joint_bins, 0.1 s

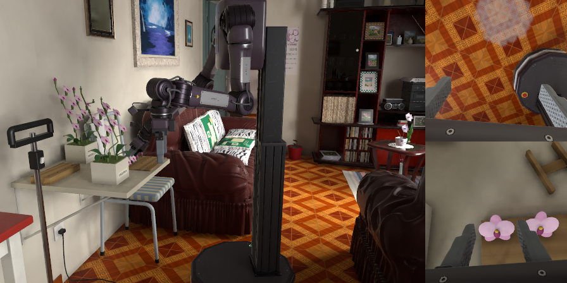R joints 20 22 -56 59 12 -39 64, 570 -207 70, 62 -17 -77, -27 -96 0, 51. L joints -5 -3 37 110 3 -104 -40, 342 439 253, 0 0 -100, 0 -100 0, 110. Torso joints 912. Base. Camera 246 1493 542, -6 -97 -23, -100 6 0

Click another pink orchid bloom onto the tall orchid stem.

130 124 128 118 128 134 128 119 128 128 128 128 128 128 128 255 128 128 128 128
